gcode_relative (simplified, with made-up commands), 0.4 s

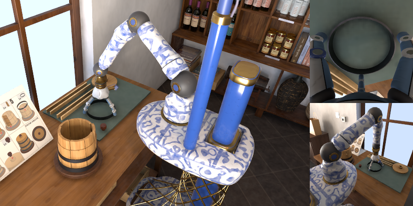R 511 -24 30, 0 0 -100, -50 87 -1, 142, tips 0 -90 142, 80 46 141, -81 46 140. Base. Camera -247 978 1049, 32 -73 -61, -88 -47 10

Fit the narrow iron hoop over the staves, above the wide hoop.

G91 G1 X-0.2 Y-0.1 Z-3.1 A0.0 B0.0 C0.0 S139.3
M100 (thumb) 0.0 13.0 4.9
M100 (index) -22.1 -12.6 7.8
M100 (middle) 21.1 -12.4 7.7
